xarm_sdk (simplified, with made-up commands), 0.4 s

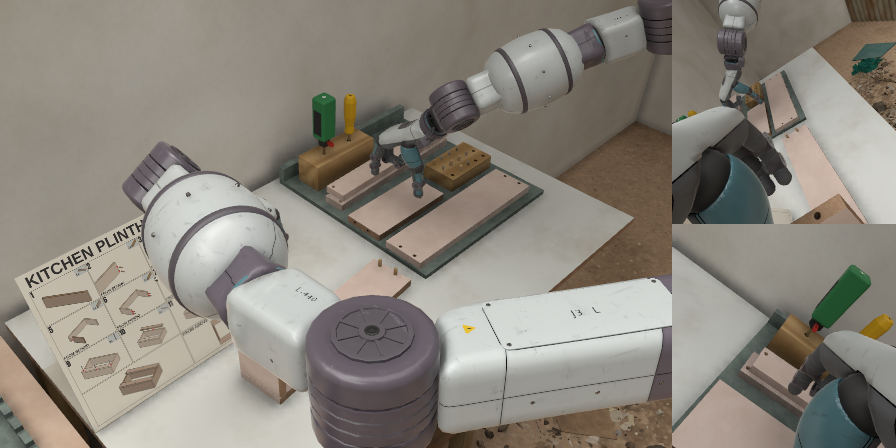R 769 -304 116, 0 -1 -100, 98 -18 0, 70, tips 23 -3 153, 21 120 155, 9 55 93. L 742 252 296, 1 -1 -100, 16 99 -1, 50, tips 21 -23 153, 30 -93 154, 6 -93 154. Base. Camera 189 902 1078, 40 -66 -63, -85 -52 0
right.set_servo_cartesian([768.5, -303.7, 116.3, -179.8, 0.5, 79.6])
right.set_gripper_position(503)
right.move_thumb(22.8, -3.3, 153.2)
right.move_index(21.1, 120.3, 154.6)
right.move_middle(8.7, 54.6, 92.7)
left.set_servo_cartesian([741.7, 251.6, 296.0, -179.5, 0.6, 170.6])
left.set_gripper_position(355)
left.move_thumb(20.9, -22.7, 152.6)
left.move_index(30.2, -93.0, 154.3)
left.move_middle(6.3, -92.6, 154.0)
base.move(0.0, 0.0, 0.0)

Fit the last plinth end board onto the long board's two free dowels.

right.set_servo_cartesian([776.1, -324.8, 85.0, -179.8, 0.5, 75.6])
right.set_gripper_position(537)
right.move_thumb(21.5, -7.2, 153.2)
right.move_index(21.3, 122.6, 154.7)
right.move_middle(8.7, 54.6, 92.9)
left.set_servo_cartesian([742.1, 251.5, 293.8, -179.5, 0.4, 170.6])
left.move_thumb(21.0, -23.1, 152.6)
left.move_index(30.2, -92.3, 154.2)
left.move_middle(6.3, -92.0, 154.0)
